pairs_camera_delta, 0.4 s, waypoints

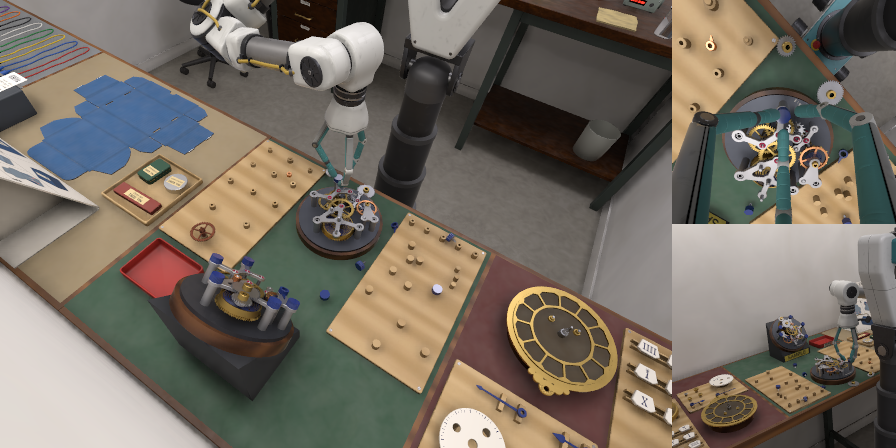R 8 -111 850, -8 61 79, 95 29 -13, 23, tips 0 -12 197, 18 11 200, -19 10 200. Camera 1547, 8 -61 -79

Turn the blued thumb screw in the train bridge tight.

position x=-3 y=+1 z=+4 rotation rx=+0.0 ry=+0.4 rz=+0.4 grip=+9 thumb thumb_x=+0 thumb_y=-15 thumb_z=+5 index index_x=+0 index_y=-2 index_z=+0 middle middle_x=+2 middle_y=+0 middle_z=+0
